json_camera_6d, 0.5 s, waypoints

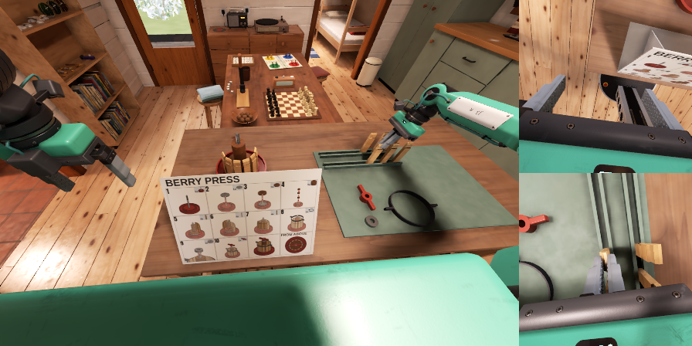R 505 -117 706, -34 60 73, -8 -79 61, 7. L -320 18 342, 0 62 79, 100 -7 5, 110. Base. Camera 617, 0 -62 -79
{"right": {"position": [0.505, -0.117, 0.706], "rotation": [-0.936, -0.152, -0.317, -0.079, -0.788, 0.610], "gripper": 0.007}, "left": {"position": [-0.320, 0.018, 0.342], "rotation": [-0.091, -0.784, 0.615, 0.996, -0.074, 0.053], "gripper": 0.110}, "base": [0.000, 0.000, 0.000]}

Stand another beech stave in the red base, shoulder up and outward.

{"right": {"position": [0.503, -0.143, 0.672], "rotation": [-0.937, -0.169, -0.307, -0.059, -0.787, 0.614], "gripper": 0.000}, "left": {"position": [-0.319, 0.018, 0.342], "rotation": [-0.077, -0.785, 0.614, 0.997, -0.061, 0.048], "gripper": 0.110}, "base": [0.000, 0.000, 0.000]}
